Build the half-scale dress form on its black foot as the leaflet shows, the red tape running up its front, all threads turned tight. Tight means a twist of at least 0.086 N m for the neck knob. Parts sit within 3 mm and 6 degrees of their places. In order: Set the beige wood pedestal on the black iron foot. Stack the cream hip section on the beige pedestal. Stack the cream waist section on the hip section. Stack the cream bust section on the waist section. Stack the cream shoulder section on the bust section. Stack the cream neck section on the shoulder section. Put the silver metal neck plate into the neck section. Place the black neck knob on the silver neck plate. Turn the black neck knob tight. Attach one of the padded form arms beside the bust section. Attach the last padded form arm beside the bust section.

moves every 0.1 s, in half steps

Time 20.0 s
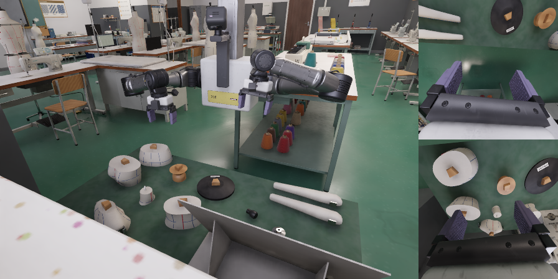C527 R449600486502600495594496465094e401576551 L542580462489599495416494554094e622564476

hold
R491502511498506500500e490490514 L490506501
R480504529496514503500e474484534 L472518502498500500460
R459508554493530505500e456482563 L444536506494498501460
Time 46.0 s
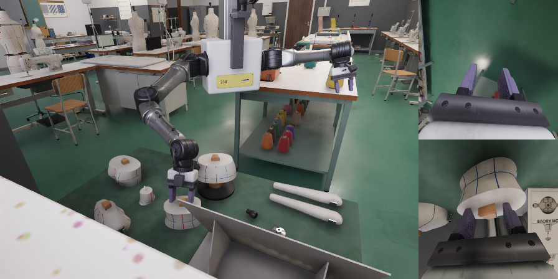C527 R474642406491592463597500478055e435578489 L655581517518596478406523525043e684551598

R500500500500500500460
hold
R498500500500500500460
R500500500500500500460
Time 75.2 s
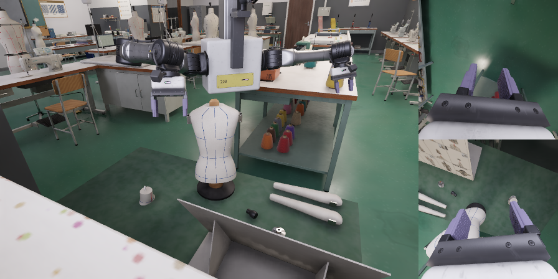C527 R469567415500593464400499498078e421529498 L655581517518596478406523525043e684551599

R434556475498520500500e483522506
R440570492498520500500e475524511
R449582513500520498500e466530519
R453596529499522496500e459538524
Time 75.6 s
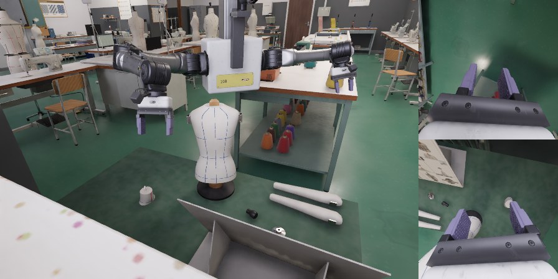C527 R457583415496593464401500512078e417535500 L655581517518596478406523525043e684551599

R459606542501524494500e457540528
R458612548501526494500
R458616548502526498500
R456616548502526500500
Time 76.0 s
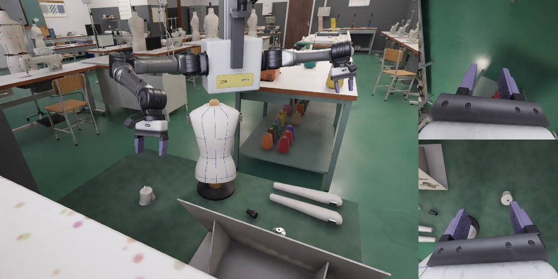C527 R449606424492593465405502530078e408544506 L655581517518596478406523525043e684551599

R456616548502524502500e476538519
R456616548502524502500e482532517
R459614542503522504500
R466610533501520504500
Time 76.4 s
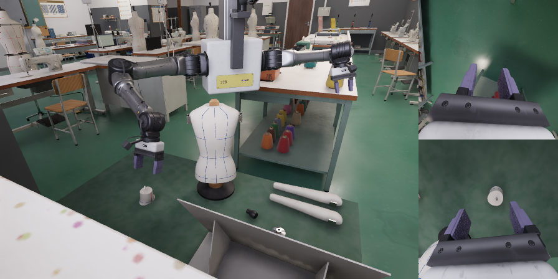C527 R440629433484594469411500545078e405551509 L655581517518596478406523525043e684552598

R476590519500512502500
R487564506500506500500
R494532499
hold
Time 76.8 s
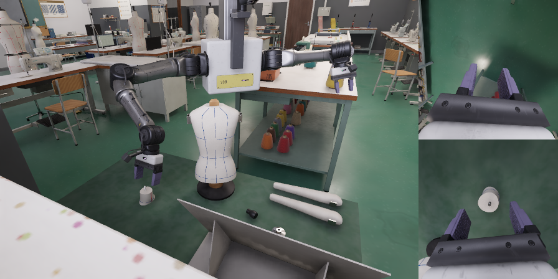C527 R437641435483594469413500549078e406557508 L655581517518596478406523525043e684551598

R500500500
hold
R500502500500502500500
R497516496500504500500
R495534495500508500500
R493554493500508500500
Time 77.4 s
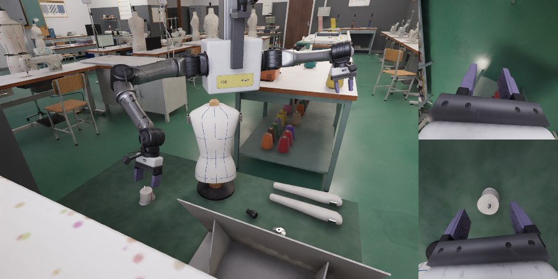C527 R437643435482594470414500551078e407558506 L655581517518596478406523525043e684552598

R495564491
R495560491500502500500
R495544493
R497524496
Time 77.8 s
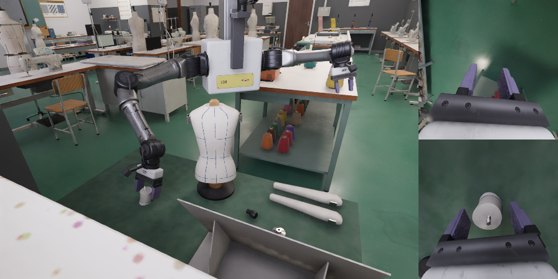C527 R436656433481594471416500554078e411564503 L656581517518596478406524525043e684551598

hold
hold
R500500500498500500460
R500500500498500500460
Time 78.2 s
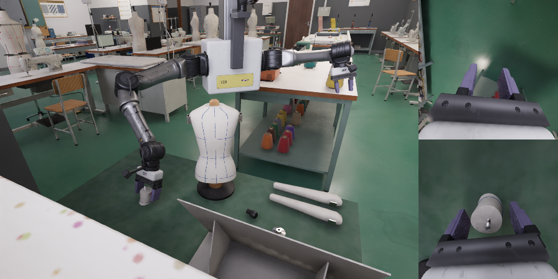C527 R436657433481594470416500554078e411565503 L655581517518596478406523525043e684551598

R500500500500500500460
hold
hold
R500500500500500500460
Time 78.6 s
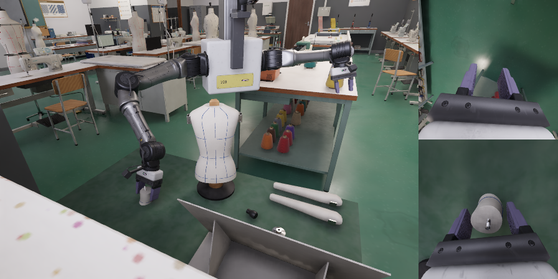C527 R436657433481594470416500554063e411565503 L655581517518596478406523525043e684551598

R500500500500500500460
R500500500500500500460
R500500500500500500490
R500500500500500500490
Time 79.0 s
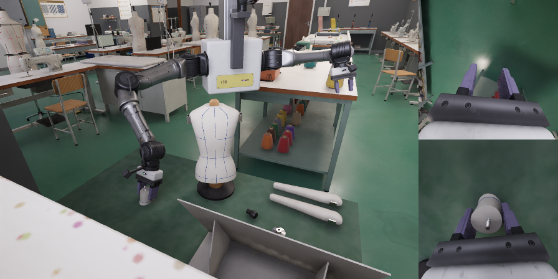C527 R436657433481594470416500554050e411564503 L655581517518596478406523525043e684551598

R500502500500500500490
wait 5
R502482502
R507460505500498500500
R515428508500484500500
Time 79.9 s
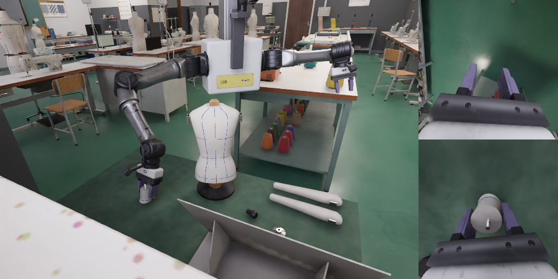C527 R436653433481594470416500554050e410563504 L656581517518596478406523525043e684552598

R523406509500470500500
R533388508500456500500
R541382506502448500500
R545380506502444500500
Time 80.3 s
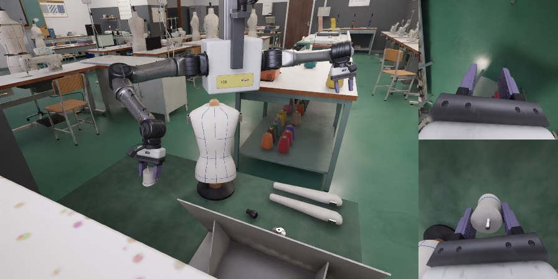C527 R442632435490593466404500528050e403555511 L655581517518596478406523525043e684552598

R545380506500442500500e481464525
R545384508500438500500e485462522
R545384508500436500500e492462515
R544388508500436500500
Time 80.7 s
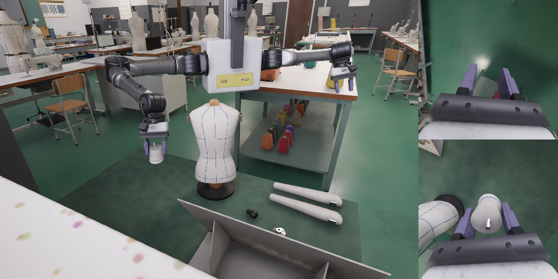C527 R452608436505593465401500486050e400548515 L655581517518596478406523525043e684551599

R544384508500436500500
R544384508502436500500
R545386508502434500500
R546386510500434500500
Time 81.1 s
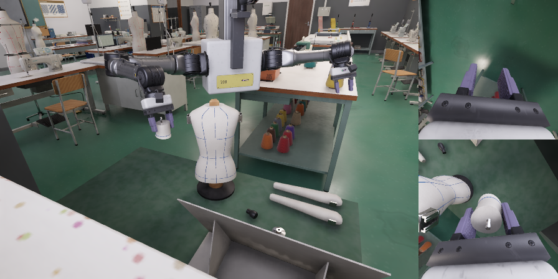C527 R460584438520594471418500443050e400543516 L655581517518596478406523525043e684551598

R544388512500436500500e520462483
R546398512500442500500e525460478
R550410511500446500500e529462476
R560428514500450500500e534468471
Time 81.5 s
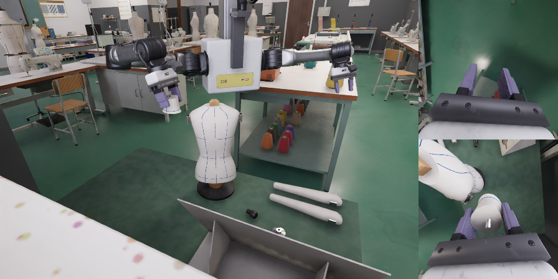C527 R470563441530594481448499414050e405535511 L655581517518596478406523525043e684551599

R573440518500452500500e540466468
R592460522500454500500
R604476524500452500500
R610494523500454500500
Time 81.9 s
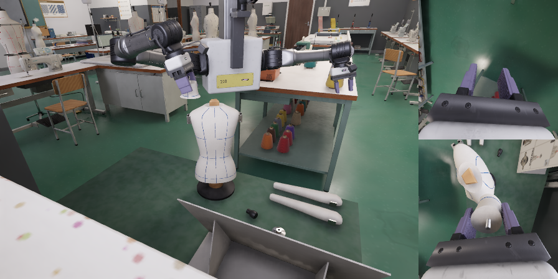C527 R485554444534594491475499403050e415529504 L655581517518596478406523525043e684551599

R604504522500460498500e557488458
R577516518500474498500e540494470
R546520512500486498500e524500483
R519516505
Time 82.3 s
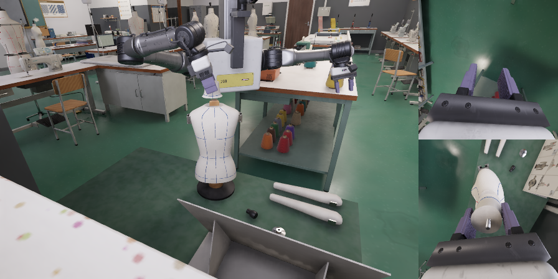C527 R504556449536593499500499400050e423528497 L656581517518596478406524525043e684551599

hold
hold
hold
hold
R500504500
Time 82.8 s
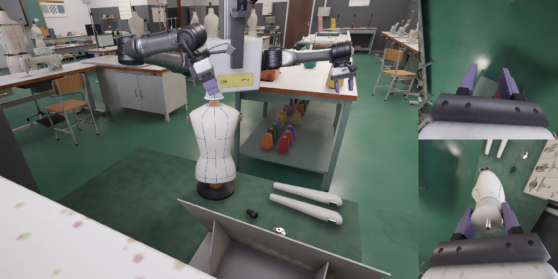C527 R505557449536593499501499400050e423528497 L655581517518596478406523525043e684551599

R500508500500500502500
R500512498
R500512498
R500512500
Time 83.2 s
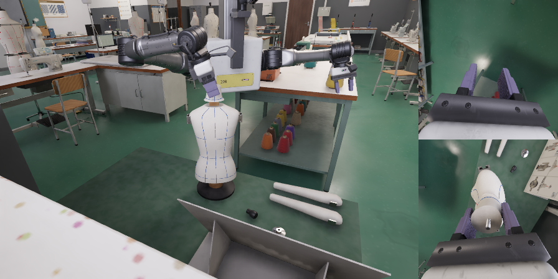C527 R505559449535594499501499400050e424529497 L655581517518596478406523525043e684551599

R500512500
R500512500
R500512500
R500512500
